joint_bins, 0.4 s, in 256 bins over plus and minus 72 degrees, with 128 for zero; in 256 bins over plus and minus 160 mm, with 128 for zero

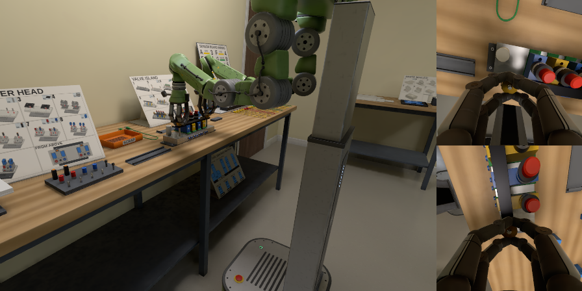R joints -12 -7 75 45 119 150 137, 516 -103 102, 0 0 -100, 99 -11 0, 0, tips 21 0 143, 18 8 147, -18 5 145, -18 -2 144. L joints -11 -8 78 42 121 147 -129, 515 115 99, -1 0 -100, 16 -99 0, 0, tips 20 -1 142, 18 -7 145, -18 0 143, -18 7 145. Torso joints 724. Base. Camera -240 965 397, 50 -80 -34, -84 -55 4

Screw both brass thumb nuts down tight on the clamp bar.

128 131 119 138 121 137 163 0 128 128 128 128 128 128 128 128 128 128 127 129 128 126 135 119 133 121 89 0 128 128 129 128 129 128 128 128 129 128 128 128 128 128 128 128
